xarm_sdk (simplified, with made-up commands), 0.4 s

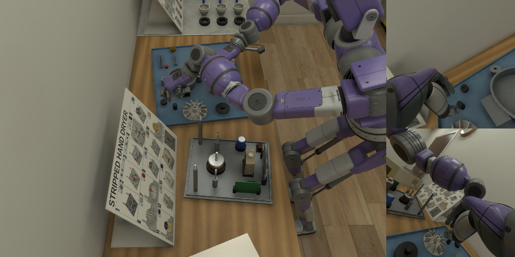R 481 -121 132, 41 40 -82, 58 58 57, 12, tips 15 34 125, 24 60 125, 7 60 126, -10 40 66. L 645 -85 75, 1 0 -100, -98 -17 -1, 30, tips 15 -25 125, 23 -69 126, 6 -69 125, -10 -40 66. Base. Camera 565 851 1027, 1 -63 -78, -100 1 -1
right.set_servo_cartesian([481.1, -121.5, 132.3, 144.9, 0.2, 134.6])
right.set_gripper_position(103)
right.move_thumb(14.7, 33.6, 124.6)
right.move_index(23.6, 60.1, 125.3)
right.move_middle(6.5, 60.4, 125.6)
right.move_ring(-10.1, 40.2, 66.4)
left.set_servo_cartesian([644.5, -84.5, 74.5, -179.7, 0.0, -80.0])
left.set_gripper_position(262)
left.move_thumb(15.0, -24.6, 124.6)
left.move_index(23.5, -69.1, 125.7)
left.move_middle(6.4, -69.3, 125.1)
left.move_ring(-10.1, -40.2, 66.5)
base.move(0.0, 0.0, 0.0)

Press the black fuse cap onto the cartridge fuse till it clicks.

right.set_servo_cartesian([480.9, -121.3, 132.0, 145.0, 0.1, 134.6])
right.set_gripper_position(104)
right.move_thumb(14.5, 33.7, 124.6)
right.move_middle(6.5, 60.5, 126.1)
right.move_ring(-10.1, 40.2, 66.8)
left.set_servo_cartesian([644.0, -84.9, 46.9, -180.4, 0.0, -80.0])
left.set_gripper_position(265)
left.move_thumb(14.6, -24.8, 124.6)
left.move_index(23.5, -69.2, 125.6)
left.move_middle(6.4, -69.4, 125.1)
left.move_ring(-9.6, -40.2, 66.3)
base.move(0.0, 0.1, 0.0)
